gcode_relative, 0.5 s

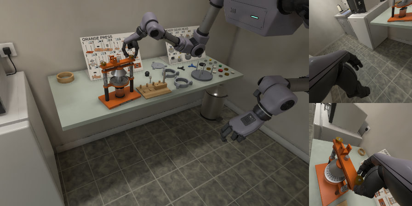R 449 -386 1046, 0 -1 -100, 82 -58 0, 31, tips 14 22 124, 22 68 125, 5 68 125, -12 43 56, -28 40 51. L 200 256 948, -14 -16 -98, -99 10 12, 59, tips 15 -9 124, 24 -84 125, 5 -84 126, -11 -40 66, -27 -37 60. Base. Camera 713 649 1479, -31 -75 -58, -94 35 6

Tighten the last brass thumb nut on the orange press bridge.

T1 G91 G1 X-0.7 Y1.4 Z-1.1 A0.0 B0.2 C57.4 S32.5
T1 M100 (thumb) 0.8 1.0 0.0
T1 M100 (index) 0.4 1.8 1.1
T1 M100 (middle) 0.0 1.9 0.0
T1 M100 (ring) 0.2 -2.5 7.7
T1 M100 (little) 0.2 -1.7 6.2
